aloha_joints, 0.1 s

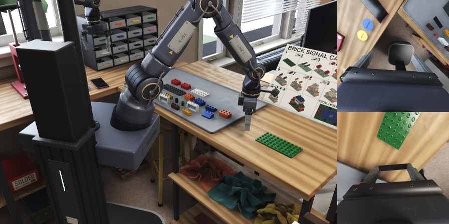R joints 44 23 -24 103 1 38 24, 235 -568 70, 0 0 -100, -100 -2 0, 79. L joints -20 17 -9 98 -18 71 19, 433 186 269, 0 0 -100, 0 -100 0, 110. Torso joints 529. Base. Camera -863 -586 700, 84 27 -48, 29 -96 -3
[-0.351, 0.297, -0.150, 1.703, -0.317, 1.235, 0.324, 1.00, 0.771, 0.397, -0.411, 1.799, 0.013, 0.655, 0.417, 0.72, 0.529, 0.000, 0.000, 0.000]

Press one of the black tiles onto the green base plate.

[-0.351, 0.297, -0.150, 1.703, -0.317, 1.235, 0.324, 1.00, 0.833, 0.456, -0.430, 1.689, 0.090, 0.708, 0.471, 0.63, 0.529, 0.000, 0.000, 0.000]
